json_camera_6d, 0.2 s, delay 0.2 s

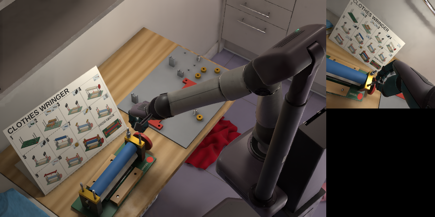R -83 69 1639, 0 63 78, -74 -53 42, 6, tips 15 36 124, 24 55 124, 6 60 125, -10 43 55, -22 42 50. Base. Camera 1534, 0 -63 -78
{"arm": {"position": [-0.083, 0.069, 1.639], "rotation": [-0.676, 0.573, -0.463, -0.737, -0.528, 0.422], "gripper": 0.006, "thumb": [0.015, 0.036, 0.124], "index": [0.024, 0.055, 0.124], "middle": [0.006, 0.060, 0.125], "ring": [-0.010, 0.043, 0.055], "little": [-0.022, 0.042, 0.050]}, "base": [0.000, 0.000, 0.000]}

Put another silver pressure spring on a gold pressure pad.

{"arm": {"position": [-0.084, 0.076, 1.645], "rotation": [-0.676, 0.578, -0.458, -0.737, -0.537, 0.410], "gripper": 0.000, "thumb": [0.015, 0.052, 0.118], "index": [0.022, 0.049, 0.122], "middle": [0.006, 0.048, 0.120], "ring": [-0.010, 0.043, 0.056], "little": [-0.021, 0.041, 0.051]}, "base": [0.000, 0.000, 0.000]}
